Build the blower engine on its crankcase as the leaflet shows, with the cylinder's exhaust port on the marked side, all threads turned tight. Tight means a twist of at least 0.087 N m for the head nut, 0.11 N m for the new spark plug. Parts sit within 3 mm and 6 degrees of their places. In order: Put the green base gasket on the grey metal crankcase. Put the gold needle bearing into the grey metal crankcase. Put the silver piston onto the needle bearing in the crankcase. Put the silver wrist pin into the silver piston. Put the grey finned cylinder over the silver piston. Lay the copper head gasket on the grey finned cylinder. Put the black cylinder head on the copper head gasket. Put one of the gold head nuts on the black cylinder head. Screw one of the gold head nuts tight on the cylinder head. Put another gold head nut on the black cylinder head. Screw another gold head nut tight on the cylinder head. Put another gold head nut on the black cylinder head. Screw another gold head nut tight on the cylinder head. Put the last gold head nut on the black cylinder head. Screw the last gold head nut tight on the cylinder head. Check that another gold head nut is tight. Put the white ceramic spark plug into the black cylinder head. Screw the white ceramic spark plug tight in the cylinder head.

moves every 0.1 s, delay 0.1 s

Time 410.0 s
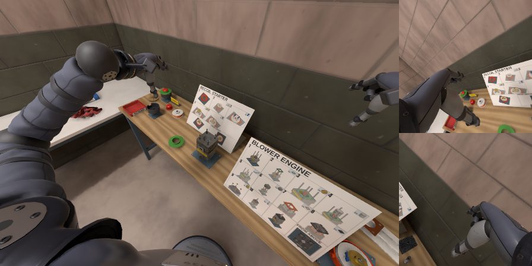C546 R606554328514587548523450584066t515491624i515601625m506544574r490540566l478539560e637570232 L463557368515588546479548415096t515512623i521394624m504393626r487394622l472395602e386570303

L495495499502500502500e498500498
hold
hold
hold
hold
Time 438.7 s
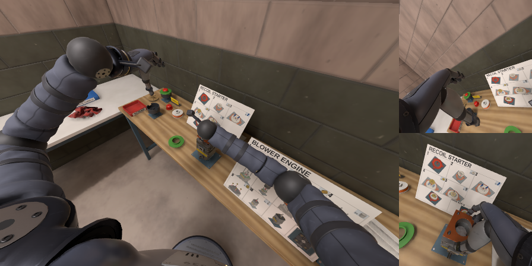C546 R511631368476594524568499573051t515503625i515592626m506545562r490543556l478542551e568600289 L461555368513587548477550416096t515512623i521394624m504393626r487394622l472395602e385569302

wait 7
R500503499
R500506499
R501507500
R500506500
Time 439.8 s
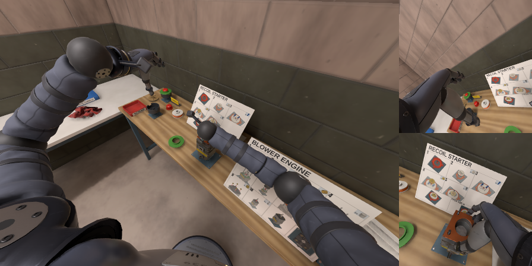C546 R511632368476594524568499573051t515503625i515593626m506545562r490543556l478542551e568600288 L461555368513587548477550416096t515512623i521394624m504393626r487394622l472395602e385569302

hold
hold
hold
hold
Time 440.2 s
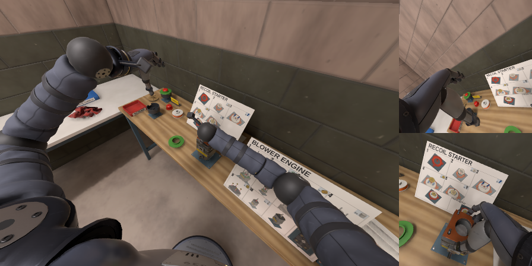C546 R511634368476594524568499573051t515503625i515592626m506545562r490543556l478542551e568601288 L461555368513587548477550416096t515512623i521394624m504393626r487394622l472395602e385569302

hold
hold
hold
Rt501508500i500492501
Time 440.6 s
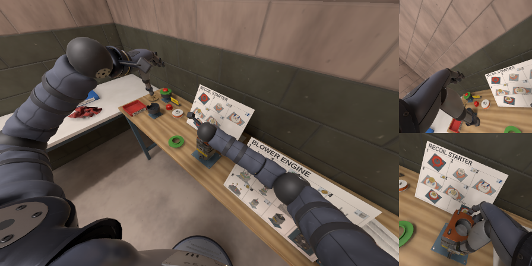C546 R511634368476594524568499573051t515503625i515592626m506545562r490543556l478542551e568601288 L461555368513587548477550416096t515512623i521394624m504393626r487394622l472395602e385569302

Rt500503500i500497500
Rt500499500i500501500
Rt500498500i500502500
Rt500497500i500503500
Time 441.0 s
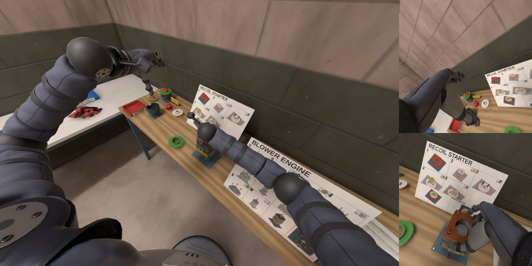C546 R511634368476594524568499573052t515502625i515593625m506545562r490543556l478542551e568601288 L461555368513587548477550416096t515512623i521394624m504393626r487394622l472395602e385569302

Rt500496500i500504500
Rt500495500m500499504r500498504l500499502
Rt500496500i500502500m500498507r500499503l501498505
Rt500497500i500501500m500498508r500498507l500499504
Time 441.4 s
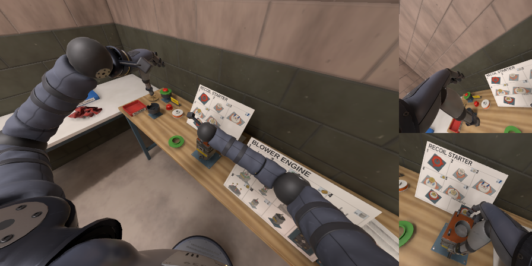C546 R511634368476594524568499573059t515497625i515598625m506545563r490543556l478541551e568601288 L461555368513587548477550416096t515512623i521394624m504393626r487394622l472395602e385569302

R501501500m500500504r500500504
Rm500500504r500500504l500500502
Rm500501505r500500502
Rr500500502l501500502
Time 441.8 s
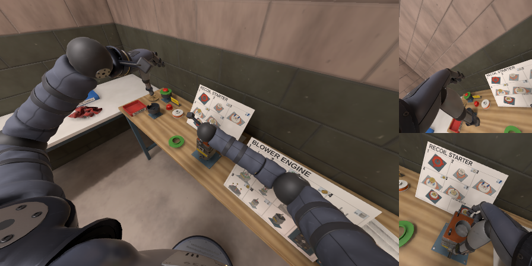C546 R511634368476594524568498573062t515494625i515599625m506542569r490541562l478540556e568601288 L461555368513587548477550416096t515512623i521394624m504393626r487394622l472395602e386569302

Rm500501506r500500502l501500502
Rm500502505
Rm500503505r500499501
Rl500499501
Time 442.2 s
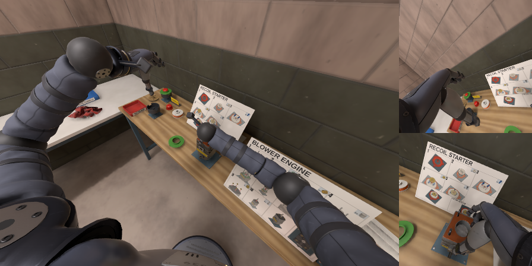C546 R511634368477594524568498574062t515494625i515599625m506542575r490541565l478540558e568601288 L461555368513587548477550416096t515512623i521394624m504393626r487394622l472395602e386569302

Rr500499501
hold
Rm500501500
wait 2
Rm500501499
hold
Rm500500499
Rm500500499
hold
Rm500499499
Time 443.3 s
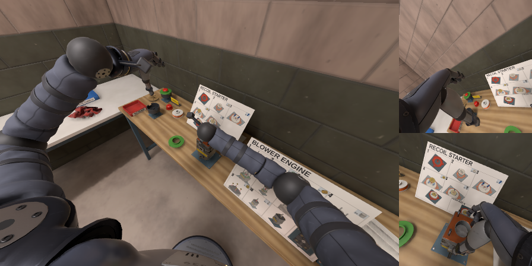C546 R511634368477594524568498574063t515494625i515599625m506545575r490540566l478539559e568601288 L461555368513587548477550416096t515512623i521394624m504393626r487394622l472395602e386569302

hold
Rm501498499
hold
Rm501498498
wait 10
Rm500501500
hold
hold
hold
hold
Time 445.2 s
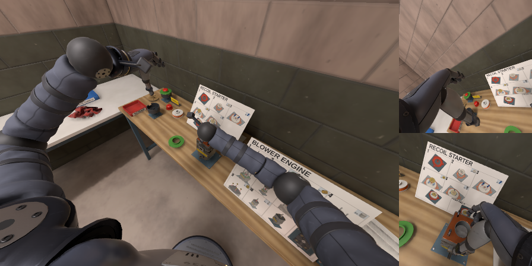C546 R511634368477594524568498574062t515494625i515599625m506543574r490540566l478539559e568601288 L461555368513587548477550416096t515512623i521394624m504393626r487394622l472395602e386569302

Rm500499500
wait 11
R499496498t500498500i500502500
R498490498t500493498i500506498
R498482499e504488507
R499477499e507480511
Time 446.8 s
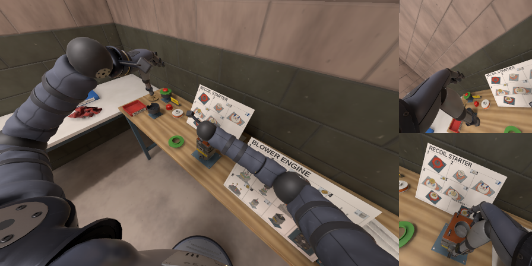C546 R510631368476594524568499573068t515490624i515602625m506543574r490540566l478539559e568600288 L461555368513587548477550416096t515512623i521394624m504393626r487394622l472395602e385569302

R500473500e506481509
R500472500e502485507
R500475500
R500480500
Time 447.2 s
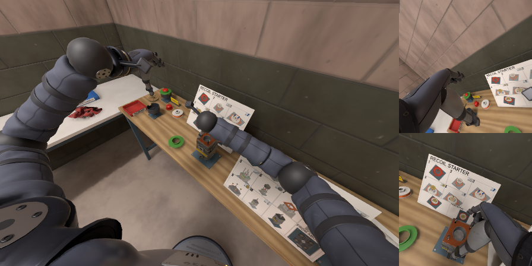C546 R510620368476594524568499573070t515488623i515601625m506543574r490540566l478539559e570593292 L461555368513587548477550416096t515512623i521394624m504393626r487394622l472395602e385570302

R500489500
hold
hold
hold
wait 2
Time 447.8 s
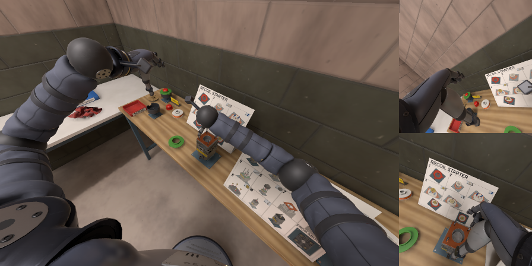C546 R510616368476594524568499573070t515487623i515601625m506543574r490540566l478539559e570591294 L461555368513587548477550416096t515512623i521394624m504393626r487394622l472395602e385569302

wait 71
R501498499
R508494496502499498500
R517489492505498496500
R528483487506497493500
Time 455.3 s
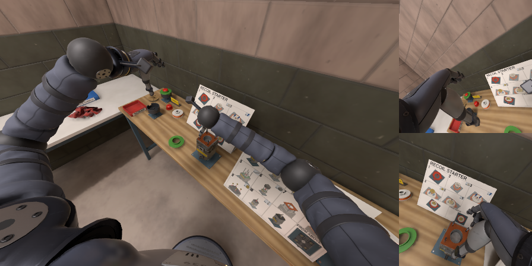C546 R513614367478594526567495574070t515487623i515601625m506543574r490540566l478539559e571591293 L461555368513587548477550416096t515512623i521394624m504393626r487394622l472395602e386569302

R536477483507497492500e537492493
R541473481507496491500
R544472480506496491500
R545471480504496491500
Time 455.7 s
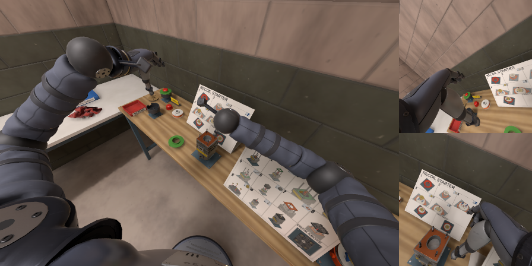C546 R529603360488593535561479576070t515487623i515601625m506543574r490540566l478539559e586588290 L461554368513587548477550416096t515512623i521394624m504393626r487394622l472395602e385569302

R545470480503495491500e542482482
R545471481502495492500e542480479
R545471481500495493500e540479476
R545471481499495493500
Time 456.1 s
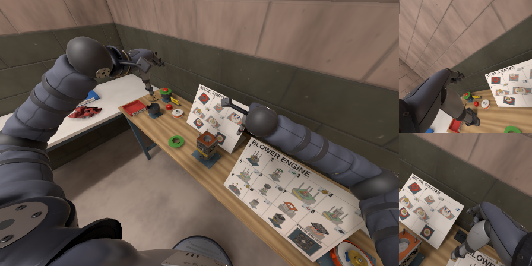C546 R550590351497592539552469579070t515487623i515601625m506543574r490540566l478539559e605581282 L461554368513587548477550416096t515512623i521394624m504393626r487394622l472395602e385569302

R545471481499495493500
R545471480499495493500
R545470480499495494500
R545471481500495494500e530480459
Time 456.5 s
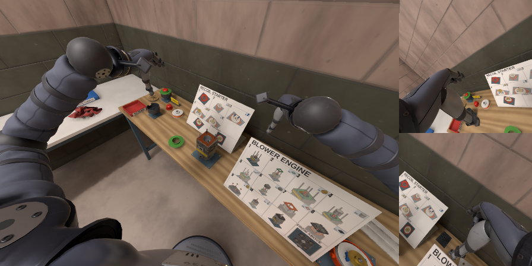C546 R570577343504593538542464583070t515487623i515601625m506543574r490540566l478539559e621573268 L461555368513587548477550416096t515512623i521394624m504393626r487394622l472395602e385569302

R545471481501494494500
R546471480502494494500
R545471480504495494500
R541474482505495494500
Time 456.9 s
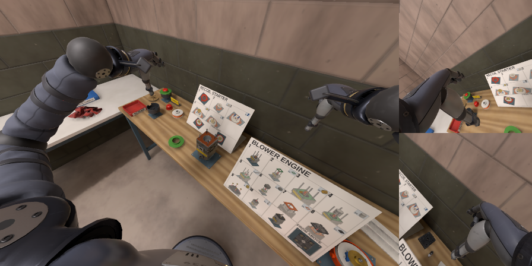C546 R590564335509591541532459585070t515487623i515601625m506543574r490540566l478539559e633565249 L461555368513587548477550416096t515512623i521394624m504393626r487394622l472395602e385569302

R535478484505496495500
R527483488504497496500
R518488492503498497500
R509494496
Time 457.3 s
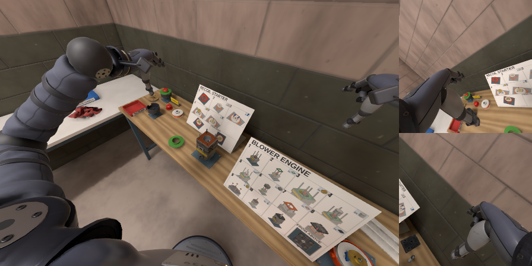C546 R604555329513587547523451584070t515487623i515601625m506543574r490540566l478539559e638561230 L461554368513587548477550416096t515512623i521394624m504393626r487394622l472395602e385569302

hold
hold
hold
hold
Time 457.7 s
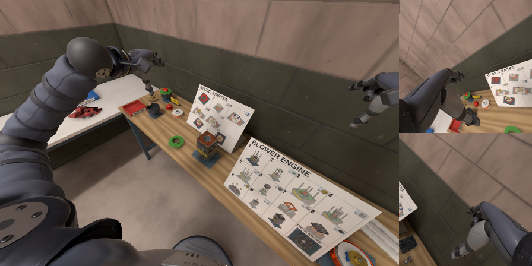C546 R606554328513587548523450584070t515487623i515601625m506543574r490540566l478539559e639560226 L461555368513587548477550416096t515512623i521394624m504393626r487394622l472395602e385569302

R500500500
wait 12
R500496500e500494498 L500496500e499496499
R500489500e500486498 L500489500e499489499
R500481499e500480499 L500481499e499481499
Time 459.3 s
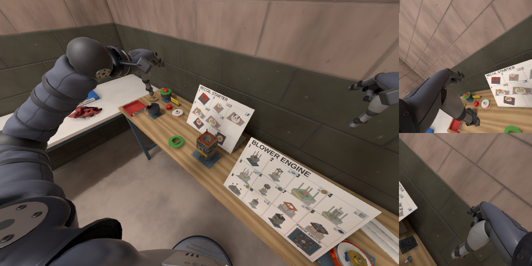C546 R606555328513587548523450584070t515487623i515601625m506543574r490540566l478539559e639560226 L461555368513587548477550416096t515512623i521394624m504393626r487394622l472395602e385570302

R500475499e500477500 L500476499e500477500
R500473500e500476501 L500473500e501476501
R500475500e500477501 L500474500e501477501
R500479500e500478499 L500478500e499478499
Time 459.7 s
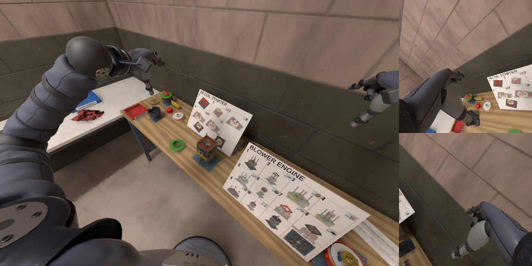C546 R606554328513587548523450584070t515487623i515601625m506543574r490540566l478539559e639559227 L461554368513587548477550416096t515512623i521394624m504393626r487394622l472395602e386569302

R500485500e500481497 L500485500e498482497
L500494500
hold
hold
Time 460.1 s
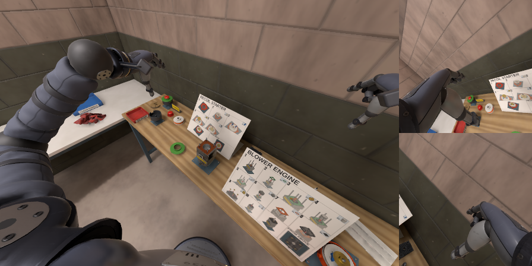C546 R606555328513587548523450584070t515487623i515601625m506543574r490540566l478539559e639560226 L461556368513587548477550416096t515512623i521394624m504393626r487394622l472395602e385570302

hold
hold
hold
hold
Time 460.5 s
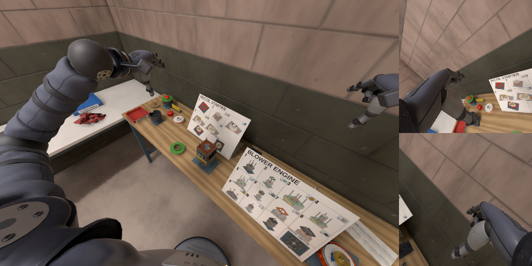C546 R606555328513587548523450584070t515487623i515601625m506543574r490540566l478539559e639560226 L461555368513587548477550416096t515512623i521394624m504393626r487394622l472395602e385570302

hold
hold
hold
Li501500500m501500499r500518501l500506503
Li502500500m502500499r501549489l503533507
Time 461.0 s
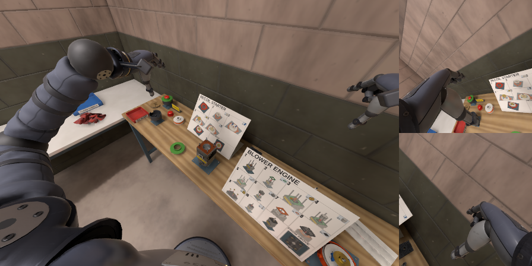C546 R606555328513587548523450584070t515487623i515601625m506543574r490540566l478539559e639560226 L461555368513587548477550416096t515512623i521394624m504393626r487394622l472395602e385570302

Lm502500500r502564460l507560489
Li502500500r502545449l507558461
Lr501518460l503533454
Lm501500500l500506470
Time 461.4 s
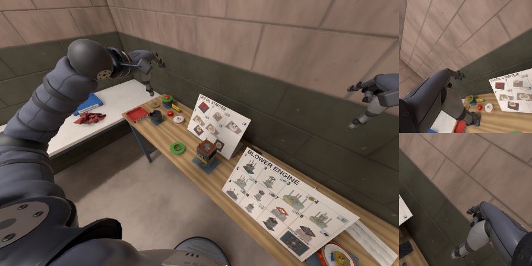C546 R606555328513587548523450584070t515487623i515601625m506543574r490540566l478539559e639560226 L461555368513587548477550416096t515512623i523394624m506393625r489460579l478461581e385570302

Lr501500496l500498489
Lr501500498l500499496
Lr500500496l501500497
Lr500500496
hold
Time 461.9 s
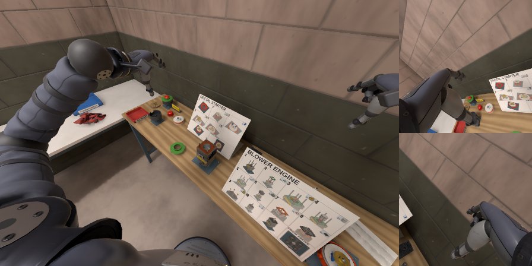C546 R606555328513587548523450584070t515487623i515601625m506543574r490540566l478539559e639560226 L461555368513587548477550416096t515512623i524394624m507393625r490460569l478461561e385570302

B500500502
B500500508
B500500518
B500500528
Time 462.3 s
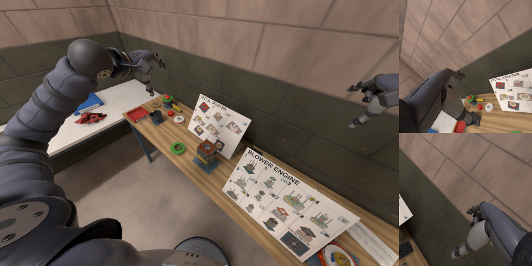C546 R606555328513587548523450584070t515487623i515601625m506543574r490540566l478539559e639560226 L461555368513587548477550416096t515512623i524394624m507393625r490460566l479461560e385570302

R498499501 L498500500 B500500538
L497500500 B500500546
R498499501 B500500554
B500500560
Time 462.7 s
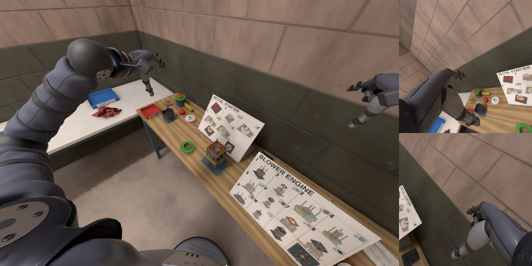C546 R606555328513587548523450584070t515487623i515601625m506543574r490540566l478539559e639560226 L461555368513587548477550416096t515512623i524394624m507393625r490460566l479461560e385570302

R499500500 L499500499 B500500566
B500500571
B500500575
B500500578
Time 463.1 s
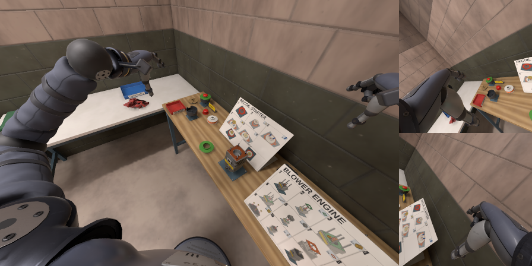C546 R605555328513587548523450584070t515487623i515601625m506543574r490540566l478539559e639560227 L461555368513587548477550416096t515512623i524394624m507393625r490460566l479461560e385570301

B500500579
B500500579
B500500578
B500500576
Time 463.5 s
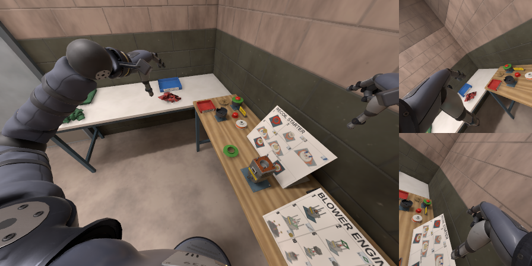C546 R605555328513587548523450584070t515487623i515601625m506543574r490540566l478539559e639560226 L461555368513587548477550416096t515512623i524394624m507393625r490460566l479461560e385570301

B500500573
B500500568
B500500562
B500500555
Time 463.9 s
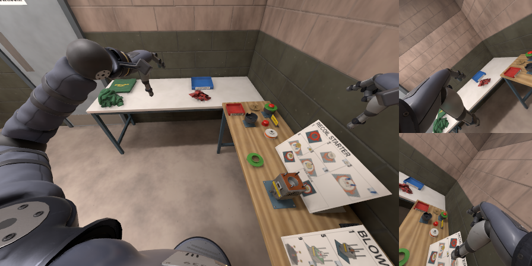C546 R605555328513587548523450584070t515487623i515601625m506543574r490540566l478539559e639560227 L461555368513587548477550416096t515512623i524394624m507393625r490460566l479461560e385570301

B500500547
R501500499 B500500539
L502499500 B500500530
R501500499 B500500521
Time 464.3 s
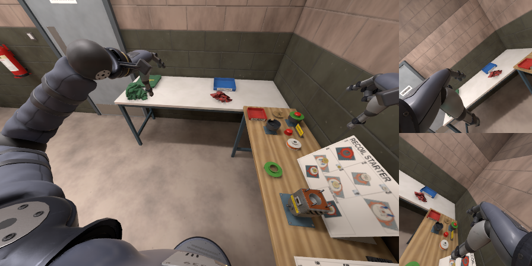C546 R606555328513587548523450584070t515487623i515601625m506543574r490540566l478539559e639560227 L461555368513587548477550416096t515512623i524394624m507393625r490460566l479461560e385570301

R502500499 B500500510
L502500500 B503500503
B511500500
B523500500
